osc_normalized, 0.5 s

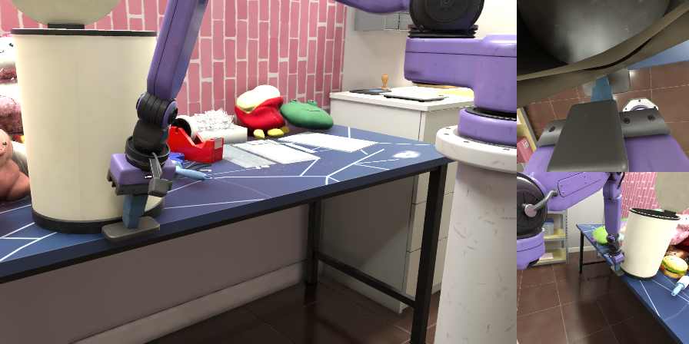R 526 -227 31, 33 -20 -92, -69 -71 -9, 0. Camera 202 514 335, 13 -95 -27, -99 -14 2

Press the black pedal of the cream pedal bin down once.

[-0.028, 0.017, 0.317, 0.006, 0.022, -0.003, 1.00]
